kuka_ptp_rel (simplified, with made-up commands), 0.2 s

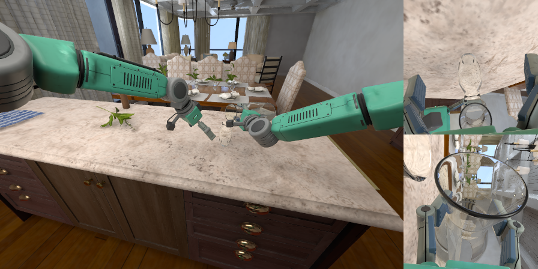R joints 112 21 44 88 -4 48 55, 778 -165 147, 98 17 -6, 9 -17 98, 53. L joints 119 5 48 68 -40 -39 -12, 676 -2 104, 32 -42 -85, 79 62 0, 116. Torso joints 298. Base. Head 0 30. Camera 138 -2 406, 86 0 -51, 0 -100 0

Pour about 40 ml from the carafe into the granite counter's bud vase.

R: PTP_REL {A1 0.03, A2 -0.12, A3 -0.11, A4 0.15, A5 0.05, A6 0.23, A7 -0.19}
R: GRIP(43.9)
